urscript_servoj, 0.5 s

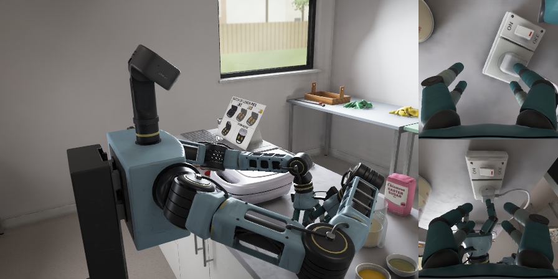R joints 67 54 -64 91 -75 82 32, 498 -179 151, -5 53 -85, -100 -4 4, 51, tips 18 -33 130, 19 34 131, -19 33 130, -19 -33 131. L joints 68 -3 -69 58 -115 83 -103, 532 -89 75, 5 -23 -97, -93 -38 4, 82, tips 19 50 131, 19 -49 131, -19 -49 131, -19 49 131. Torso joints 779. Base. Camera -140 -827 700, 38 87 -30, 91 -42 -5
servoj([1.1708, 0.9353, -1.1225, 1.5953, -1.3120, 1.4257, 0.5568]) # right
rq_move(139) # right
set_thumb([0.018, -0.033, 0.130]) # right
set_index([0.019, 0.034, 0.131]) # right
set_middle([-0.019, 0.033, 0.130]) # right
set_ring([-0.019, -0.033, 0.131]) # right
servoj([1.1863, -0.0521, -1.2046, 1.0070, -2.0155, 1.4480, -1.7911]) # left
rq_move(67) # left
set_thumb([0.019, 0.050, 0.131]) # left
set_index([0.019, -0.049, 0.131]) # left
set_middle([-0.019, -0.049, 0.131]) # left
set_ring([-0.019, 0.049, 0.131]) # left
set_torso([0.779])
set_base([0.000, 0.000, 0.0000])

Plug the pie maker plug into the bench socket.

servoj([1.1862, 0.9332, -1.1144, 1.5736, -1.2988, 1.4535, 0.5476]) # right
rq_move(140) # right
set_thumb([0.018, -0.033, 0.131]) # right
servoj([1.1552, -0.0756, -1.2126, 0.9845, -2.0863, 1.4349, -1.7908]) # left
rq_move(74) # left
set_thumb([0.018, 0.046, 0.132]) # left
set_base([0.000, 0.000, -0.0001])
